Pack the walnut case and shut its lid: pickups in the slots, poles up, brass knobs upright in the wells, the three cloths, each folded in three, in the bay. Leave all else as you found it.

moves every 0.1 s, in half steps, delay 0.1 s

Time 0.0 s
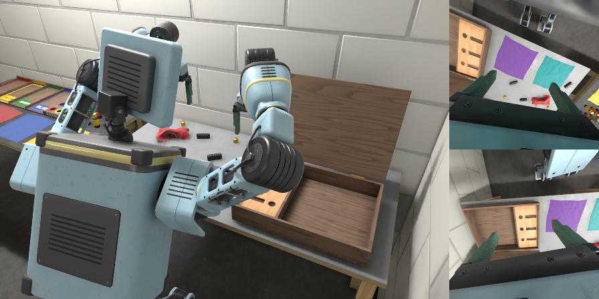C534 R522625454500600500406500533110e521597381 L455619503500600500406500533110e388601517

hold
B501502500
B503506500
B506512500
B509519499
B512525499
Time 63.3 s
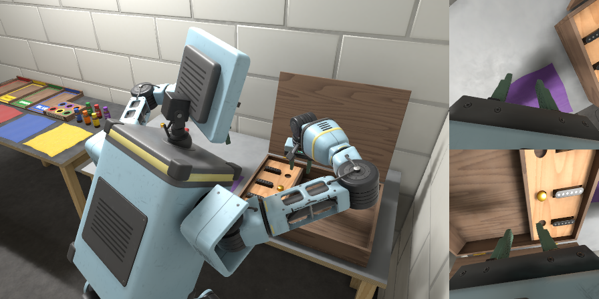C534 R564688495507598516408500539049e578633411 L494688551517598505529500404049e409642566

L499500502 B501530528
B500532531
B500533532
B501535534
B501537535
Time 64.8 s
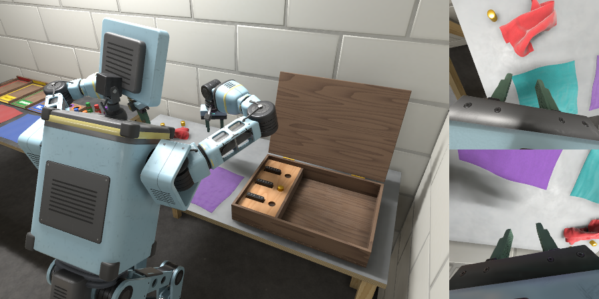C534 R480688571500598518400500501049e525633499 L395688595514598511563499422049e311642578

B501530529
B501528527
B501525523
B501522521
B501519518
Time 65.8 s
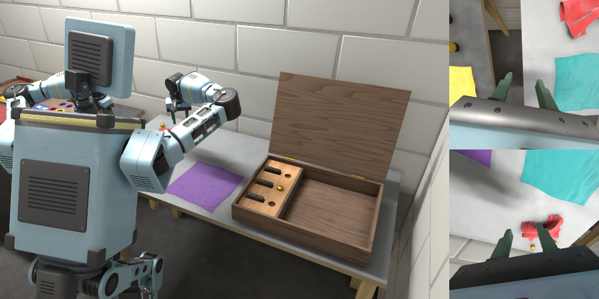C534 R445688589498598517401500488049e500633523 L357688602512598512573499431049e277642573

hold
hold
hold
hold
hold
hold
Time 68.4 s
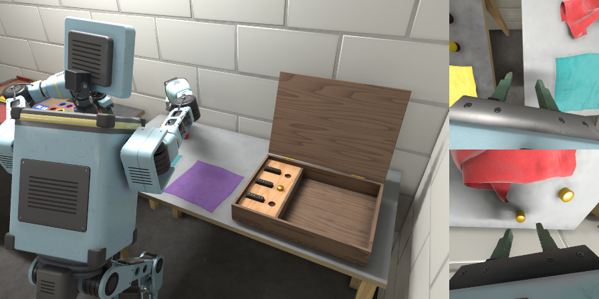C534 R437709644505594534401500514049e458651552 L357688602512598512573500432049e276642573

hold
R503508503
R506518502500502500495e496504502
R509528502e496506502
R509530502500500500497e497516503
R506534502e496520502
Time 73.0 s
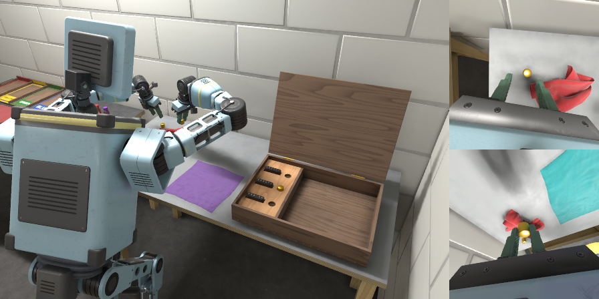C534 R446688591475594523433500426022e507641517 L407706639521594527579500438049e332654582

R503494481500488500500 L510516506
R501496490 L505508504
hold
R500500500
hold
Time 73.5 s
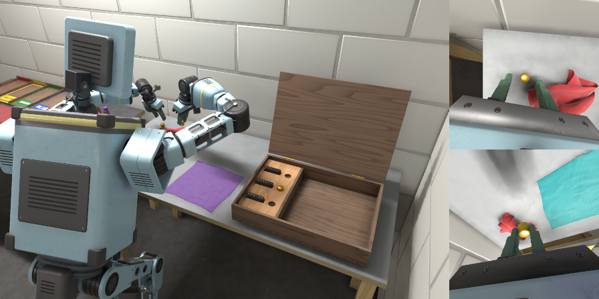C534 R446687587473594521438500422022e508641515 L409709641521594527579500438049e334655581

hold
L504512498500500500496
L507526498500500500492
L505538497
L503536500500500500497
L501536498
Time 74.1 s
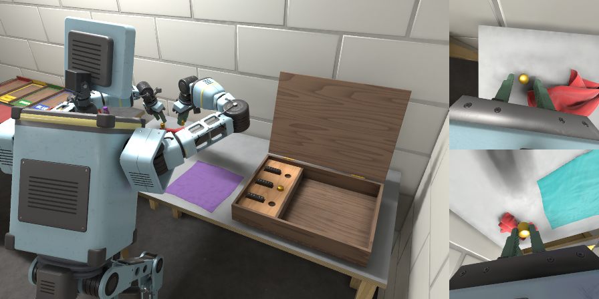C534 R446687587473594521438500422022e508641515 L410713640521594527579500438041e335657581

L500532500
L500518500
hold
hold
hold
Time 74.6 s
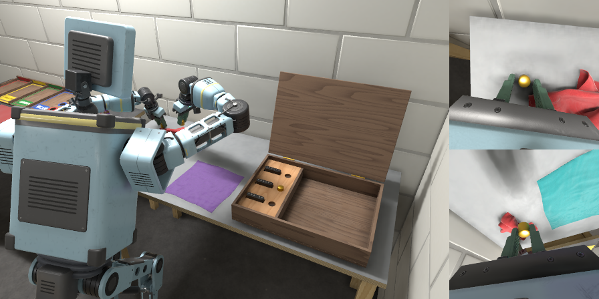C534 R446687587473594521438500422022e508641515 L410720640521594527579500438038e336661581

L500500500500500500462
hold
hold
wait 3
R500500500500496500500 L498488499
R499500502500492500500 L498472496
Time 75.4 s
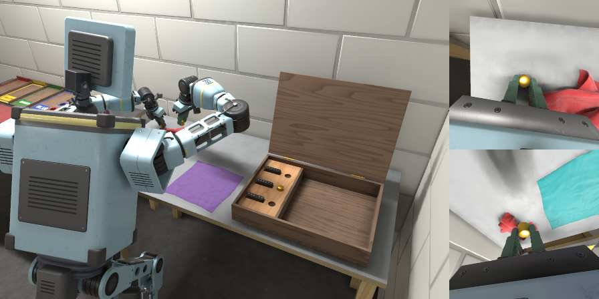C534 R446687587473594521438500422022e508641515 L410720640521594527579500438022e336660581

R500500503500488500500 L497452495
R500500503500486500500 L495440490
R500500503500482500500 L489434482500504500500
R500500503500478500500 L482436471500510500500e457458507
R500500503500478500500 L469450457500518500500
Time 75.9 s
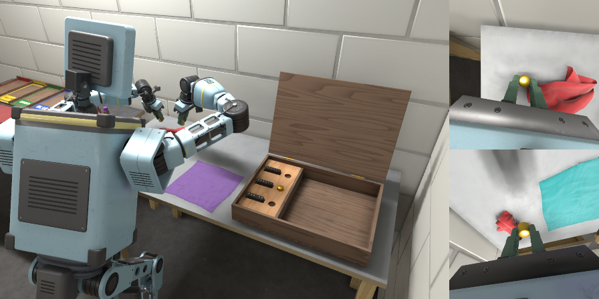C534 R446687588471594517449500414022e507642517 L408705637522594527577500436022e329651582

R500498503500478500500 L459468440500524500500
R500498506500478500500 L451478431498528499500
R500500506500476500500e492498509 L451478428497528500500
R500502503500478500500 L451480428499528502500
R503500503501478498500 L452480427499530502500
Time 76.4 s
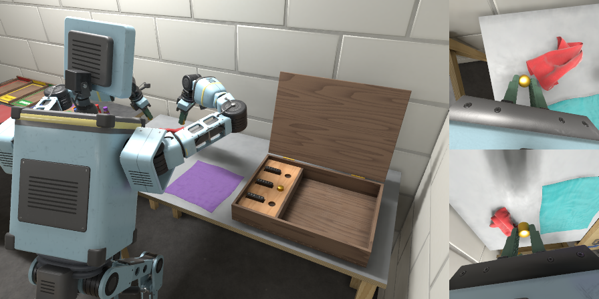C534 R446687589467594510469499405022e505643519 L397697620527594521561500421022e306647583

R502500504500478500500 L451480428498530499500
R499498504500478500500 L451478428498530499500
R500500503500478500500 L451480428499530502500
R502500504502478501500 L451480428499530502500e440488480
R503500503500480500500 L457482436500526500500
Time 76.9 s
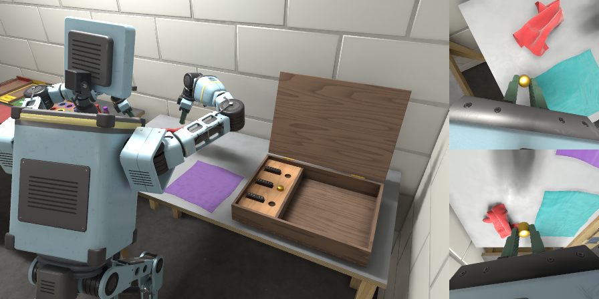C534 R447687590466594503490500401022e503644522 L383691601532594513537501407022e288646578

R502500501500482500500 L461482445500524500500
R500500503501486498500 L470488458497518500500
R500500503500492500500 L480492472497512500500
R502500501500496500500 L492496485
L498498496500502500500
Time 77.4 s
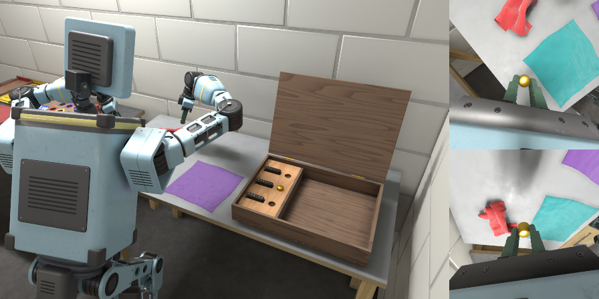C534 R447687591466594499503500400022e502645524 L374688589534594507521500402022e280645575

hold
L500500500
hold
B500498498
B500495495
B499491492
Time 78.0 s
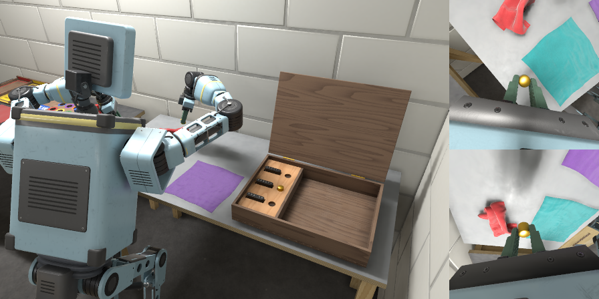C534 R449687590466594499502500400022e503645523 L376688589534594507520500402022e281645575

B499488489
B499484485
B499481482
B499478480
B498475477
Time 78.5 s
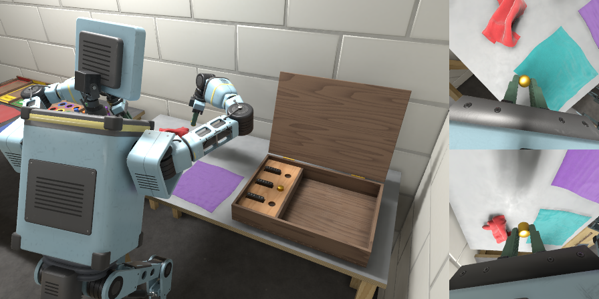C534 R464687583466594501496500400022e515645512 L392688586534594505514500401022e296645578

B498473474
B498471471
B497468469
R500500500 B497466468
B497464467
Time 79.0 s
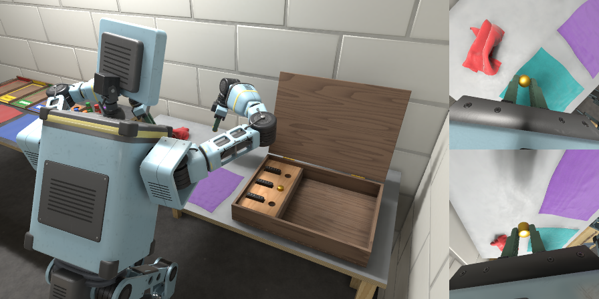C534 R492687566466594505485500401022e535645491 L420688577534594501503500400022e324645580

B497463465
B497462464
B497462463
B497461463
B496461463
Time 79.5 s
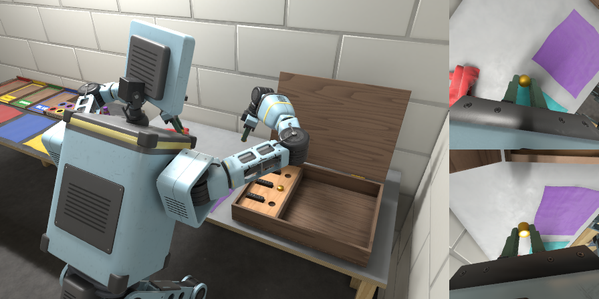C534 R524687542467594510472500404022e556645462 L454688563534594496489500401022e360645578

B496461463
B497462464
B497463465
B497464466
B497466467
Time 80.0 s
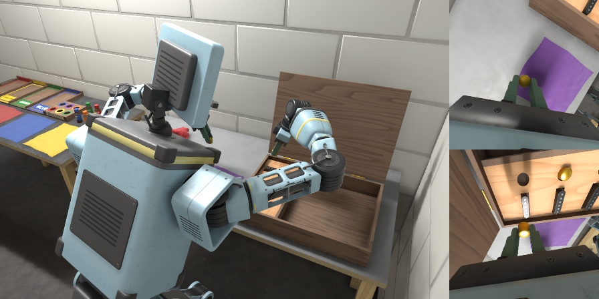C534 R549687517469594513461500408022e570645436 L483688546533594492477500403022e388645573

B497468469
B498470471
B498472474
B498475476
B498478479
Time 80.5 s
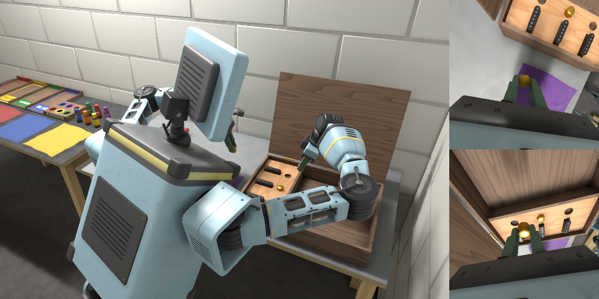C534 R571687489470594517450500413022e583645403 L508688526532594488466500406022e420645564

B499481481
B499484485
B499487488
B500491491
B500494494
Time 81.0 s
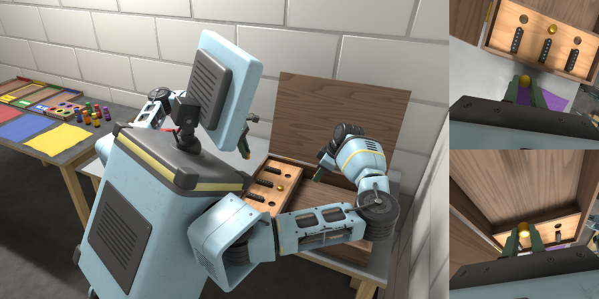C534 R580687476471594519445500416022e587645390 L519688516532594487461500408022e433645559

hold
hold
hold
hold
hold
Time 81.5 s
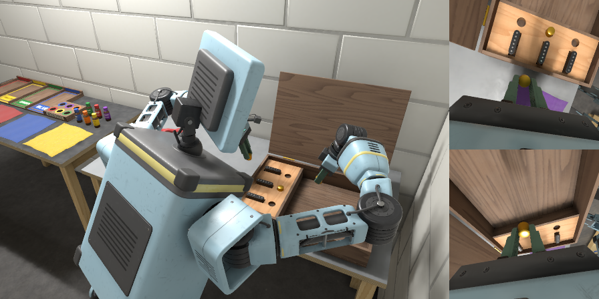C534 R580687475471594519445500417022e587645389 L520688515532594486460500408022e434645558

hold
R491502513 L502502483
R481506531500498500500 L503504463500502500500
R472510550500496500500 L504506440500504500500
R465512562500494500500 L506506423500506500500
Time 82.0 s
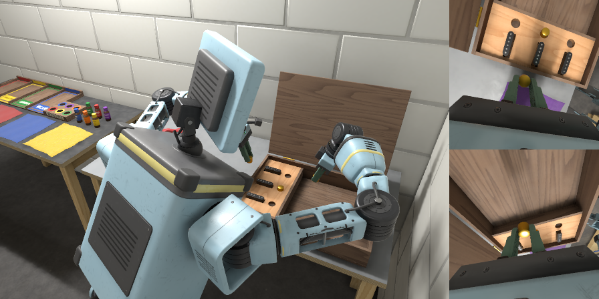C534 R577689481471594518446500416022e586645395 L520688508531594486459500409022e438645557

R458514570500494500500e485500569 L507506413500506500500
R460516571500494500500e481500571 L507506413500506500500
R461514569501494498500e478502571 L507508416500506500500
R459516568503494500500e476508567 L510510416500506500500
R462524562502496501500e475508563 L520516425500504500500
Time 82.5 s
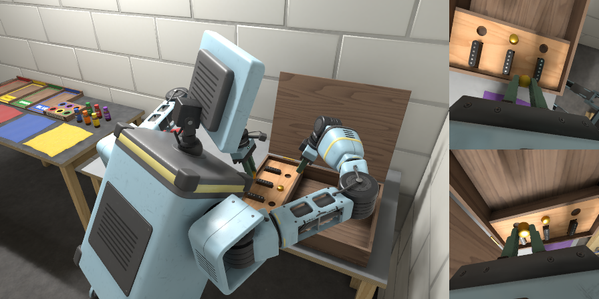C534 R566693500470594517451500413022e581646414 L522691485530594485454500411022e455643552

R466534555500496500500e474512557 L531524434
R476536537e483518535 L532526454
R485532524 L528520471
R494518510 L517512486
L505504494500502500500
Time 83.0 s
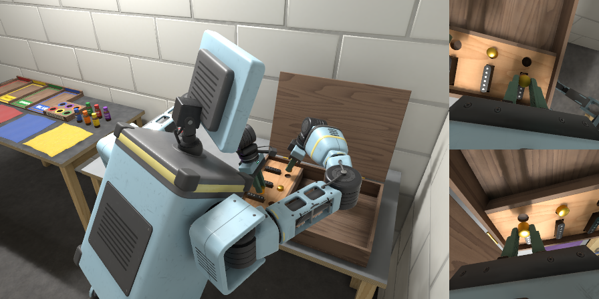C534 R560701509470594516453500412022e577650423 L529696473530594484453500412022e467645545

hold
L499498502
hold
hold
hold
R500504500 L510502495
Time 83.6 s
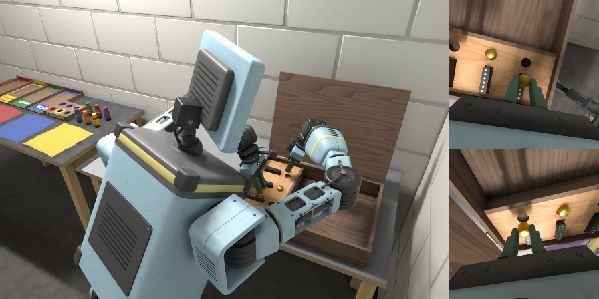C534 R560701509470594516453500412022e577650423 L529696473530594484453500412022e467645545

R500508500 L522506490
R501512498 L532508485
R501512498502502501500 L534510482
R501512498 L530516484e524500481
R500512500 L520522489e519504485
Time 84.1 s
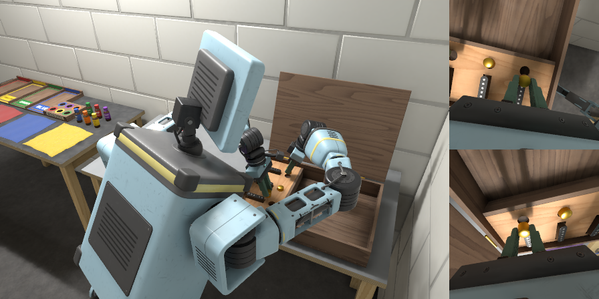C534 R560703509470594517452500412022e577652422 L536698470530594484453500412022e473646540

R500510500 L510526495
R500508500 L503526500
L500516500
hold
hold
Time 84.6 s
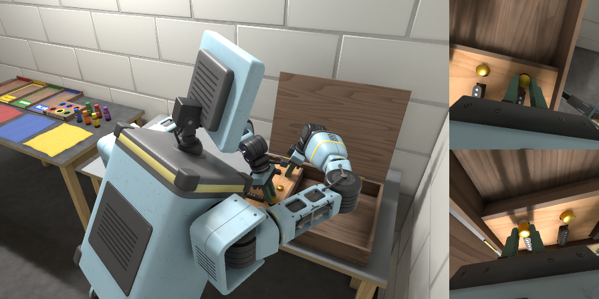C534 R561706509470594517452500412022e577653422 L538704469530594484453500412022e475649539

L500500500
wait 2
R500502500
R500504500 L500502500
R500506500 L500506500
R499506502 L500508500
R499508502500498500500 L500508500
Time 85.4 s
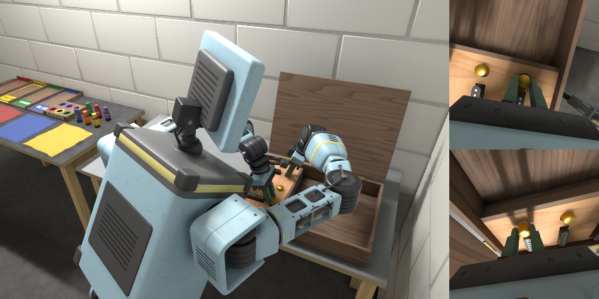C534 R560707509470594517452500412022e577653423 L538705469530594484453500412022e475649539

R500508500 L500508500
R500510500 L500510500
R500508500 L500510500
R500508500498500499500 L500508500
R500506500 L500506500
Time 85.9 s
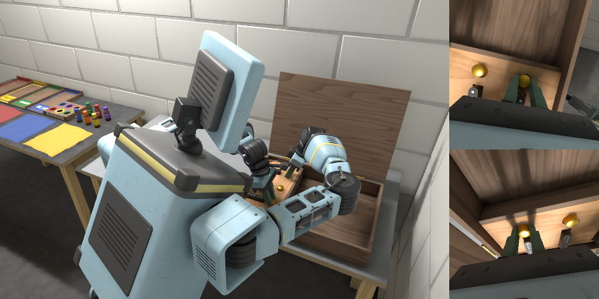C534 R560709509470594516453500412022e577654423 L538707469530594484453500412022e475651539

R500500500500500500500 L500500500
hold
hold
hold
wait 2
R500500500500500500518 L500500500500500500518
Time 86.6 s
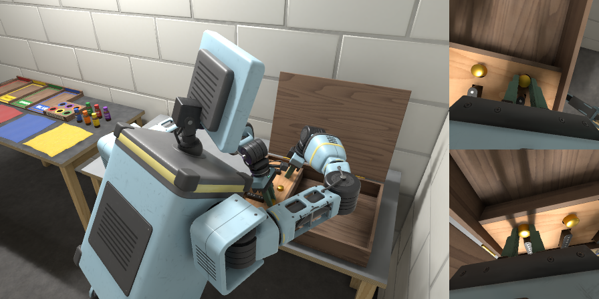C534 R560709509470594516453500412022e577655423 L538707469530594484453500412022e475651539

hold
hold
hold
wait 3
Re500512500
Re500524497
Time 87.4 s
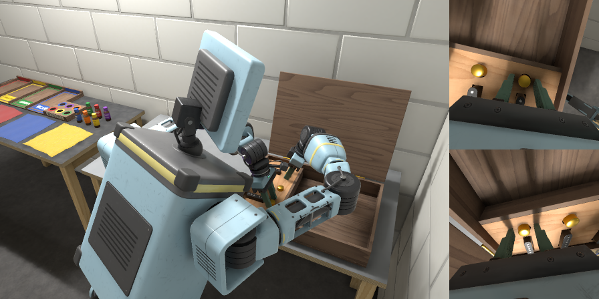C534 R560709509470594516453500412040e577655423 L538707469530594484453500412040e475651539

Re499524502 L500498500
R500496500 L500492500
R500490500 L499482502
R500480500 L499470502
R500474500 L500460500
